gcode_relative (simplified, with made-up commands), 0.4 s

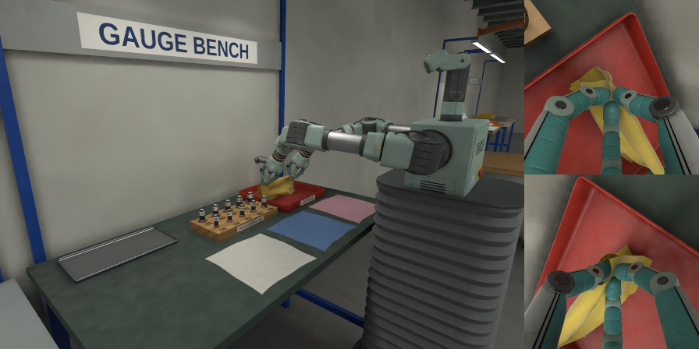R 724 -92 943, 53 0 -85, -85 -1 -53, 5, tips 0 -9 147, 8 8 147, -10 7 147. L 730 107 958, 54 -1 -84, 84 0 54, 5, tips 0 10 148, 9 -6 147, -9 -5 147. Base. Camera -192 1156 1372, 64 -72 -26, -75 -67 0

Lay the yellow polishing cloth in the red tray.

T1 G91 G1 X13.8 Y-0.1 Z-7.9 A0.1 B-3.0 C0.0 S0.0
T2 G91 G1 X14.6 Y0.0 Z-10.3 A0.3 B-2.6 C0.0 S2.6
